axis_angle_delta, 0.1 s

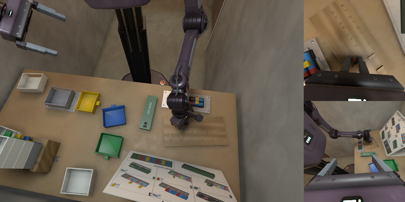R 299 -173 449, 1 81 -59, 97 -14 -19, 110. L 491 248 25, 22 25 -94, 75 -67 0, 24. Base. Camera 692 113 806, -40 -3 -92, 4 100 -5

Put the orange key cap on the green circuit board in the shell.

right position: 0.0 0.0 0.0; rotation: -0.62 -0.78 0.01 0.1
left position: 0.0 0.0 0.0; rotation: 0.82 0.57 0.02 0.1; gripper: 0.8
base: 0.0 0.0 0.0
